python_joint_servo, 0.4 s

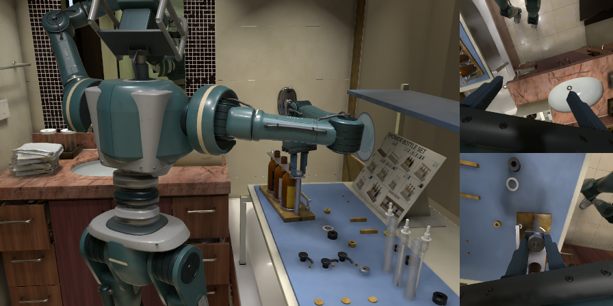R joints 71 74 -72 115 -95 92 167, 392 -346 1041, 0 0 -100, -80 60 0, 27. L joints -16 142 54 89 143 -109 42, 346 231 1414, 0 0 -100, 0 100 0, 110. Torso joints 490. Base. Camera -816 -667 1462, 87 41 -28, 43 -90 0
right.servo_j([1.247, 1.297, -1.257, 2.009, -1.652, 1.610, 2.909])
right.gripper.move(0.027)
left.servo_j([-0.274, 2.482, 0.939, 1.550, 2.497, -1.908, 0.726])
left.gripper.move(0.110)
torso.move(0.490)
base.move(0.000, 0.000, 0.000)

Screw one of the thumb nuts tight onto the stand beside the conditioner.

right.servo_j([1.246, 1.296, -1.258, 2.009, -1.653, 1.607, 2.900])
right.gripper.move(0.037)
